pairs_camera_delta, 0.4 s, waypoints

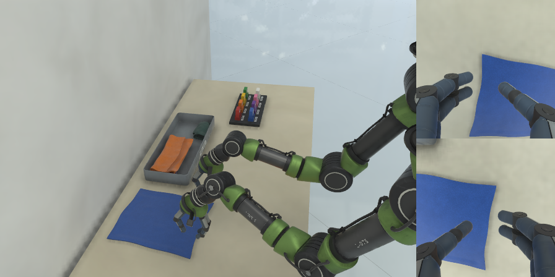R 0 191 1465, -9 82 56, 99 14 -5, 36, tips 0 -27 146, 12 26 147, -12 26 147. L -55 304 1296, -9 81 58, -97 -20 13, 35, tips 0 27 146, 12 -26 147, -12 -26 147. Base. Camera 1080, -4 -83 -55

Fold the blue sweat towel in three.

R: position x=-7 y=+52 z=+50 rotation rx=-0.5 ry=+5.0 rz=-3.2 grip=+1 thumb thumb_x=+0 thumb_y=+0 thumb_z=+0 index index_x=+0 index_y=+0 index_z=+0 middle middle_x=+0 middle_y=+0 middle_z=+0 | L: position x=-19 y=+55 z=+49 rotation rx=-1.1 ry=+2.3 rz=-5.5 grip=+1 thumb thumb_x=+0 thumb_y=+0 thumb_z=+0 index index_x=+0 index_y=+0 index_z=+0 middle middle_x=+0 middle_y=+0 middle_z=+0 | base forward=+0 left=+0 turn_left=+0.0
